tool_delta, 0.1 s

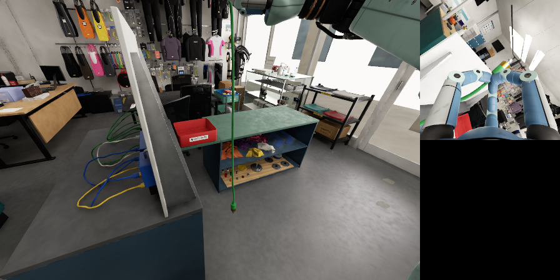R 29 -99 405, -95 -17 25, 30 -51 80, 1, tips 0 -5 134, 6 6 129, -7 11 134. Base. Head -17 32. Camera 562, 0 52 85, 100 0 0

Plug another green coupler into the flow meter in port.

R499501500500500500512t500520482i484489485m523481474 B478536469
